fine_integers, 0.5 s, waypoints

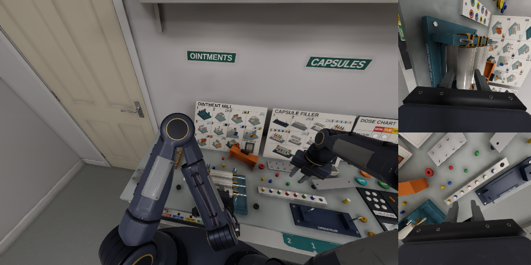R 411 -341 174, 0 0 -100, -50 -87 0, 30. L 315 -34 98, 77 0 -64, 64 0 77, 47. Base. Camera 54 13 708, 71 13 -69, 18 -98 0
41056,-34063,17368,30346,-8089,-52,2971,31506,-3397,9760,16988,17026,7956,4692,0,0,0

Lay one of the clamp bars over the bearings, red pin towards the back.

41042,-34003,17393,30332,-8085,-48,2971,30598,1520,15760,13469,22019,9063,1492,9,-13,8
